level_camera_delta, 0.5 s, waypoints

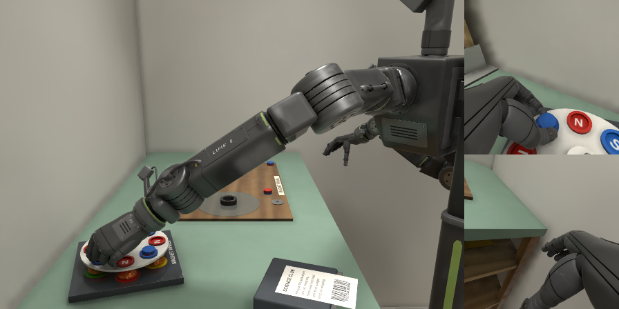R 388 417 1405, -35 93 -3, -58 -20 79, 81, tips 13 -10 103, 18 89 104, 3 90 105, -11 90 102, -24 88 86. L -246 371 639, -48 78 40, 65 1 76, 12, tips 13 -22 105, 13 -54 106, 5 -38 54, -8 -36 48, -18 -35 43. Base. Camera 430, 0 27 96, 100 1 0

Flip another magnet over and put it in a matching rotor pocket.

R500500500 L500502500500500500488t500496499i501506498m500501503r500501503l500501501 B500500500
